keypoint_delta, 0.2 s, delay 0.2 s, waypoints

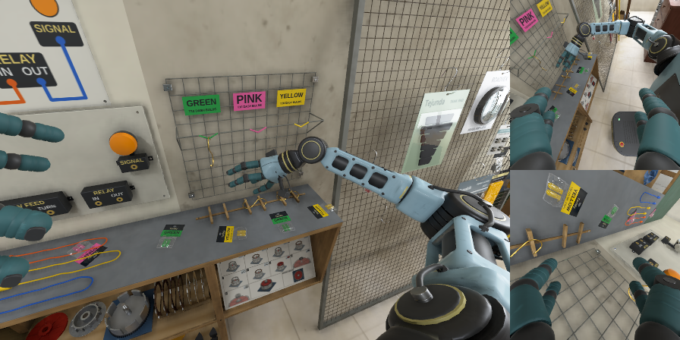R -30 349 479, -80 57 17, -57 -64 -52, 99, tips 18 -58 131, 19 58 131, -19 58 131, -19 -58 131. L -182 95 127, 61 63 49, 57 9 -82, 112, tips 19 66 131, 19 -66 131, -19 -66 131, -19 66 131. Base. Head -33 32. Camera 523, 0 54 84, 100 0 0

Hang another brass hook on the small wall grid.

R475545515655511543580641537t501499500i500500501m500501500r500501500 L500500500501500500501500500
